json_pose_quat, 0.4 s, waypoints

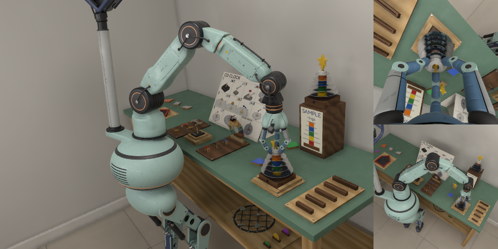R 108 -555 143, -1 0 -100, 14 99 0, 29, tips 0 -23 146, 20 12 147, -19 11 146. Base. Camera -850 -1127 742, 62 68 -39, 68 -71 -15
{"arm": {"position": [0.108, -0.555, 0.143], "rotation": [0.004, -0.068, -0.998, 0.002], "gripper": 0.029, "thumb": [0.000, -0.023, 0.146], "index": [0.020, 0.012, 0.147], "middle": [-0.019, 0.011, 0.146]}, "base": [0.000, 0.000, 0.000]}

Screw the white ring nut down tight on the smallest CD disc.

{"arm": {"rotation": [0.004, -0.069, -0.998, 0.002], "gripper": 0.011, "thumb": [0.000, -0.012, 0.142], "index": [0.005, 0.003, 0.140], "middle": [-0.007, 0.004, 0.140]}}
